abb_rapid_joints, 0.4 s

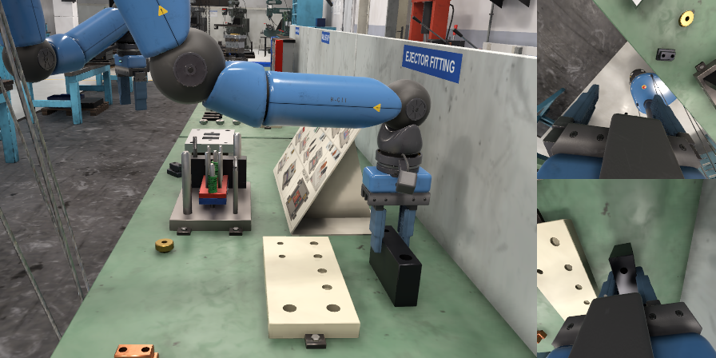R joints 24 17 70 0 -86 -81, 495 -402 59, 0 0 -100, 84 -54 0, 34. L joints 29 2 111 0 -113 -29, 395 387 183, 0 0 -100, 0 -100 0, 94. Torso joints 832. Base. Camera -106 -860 398, 58 76 -31, 80 -60 2
T_ROB_R: MoveAbsJ [24.2,16.6,70.0,0.1,-86.4,-81.5], vmax, fine, tool0;
T_ROB_R: g_MoveTo 33.7;
T_ROB_L: MoveAbsJ [28.7,2.3,110.9,0.0,-113.2,-28.7], vmax, fine, tool0;
T_ROB_L: g_MoveTo 94.0;
Set_torso [831.7];
Set_base [0.0,0.0,0.0];

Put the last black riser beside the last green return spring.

T_ROB_R: MoveAbsJ [23.9,16.0,73.8,0.1,-89.7,-78.9], vmax, fine, tool0;
T_ROB_R: g_MoveTo 0.0;
T_ROB_L: MoveAbsJ [28.9,2.2,111.0,0.1,-113.2,-28.9], vmax, fine, tool0;
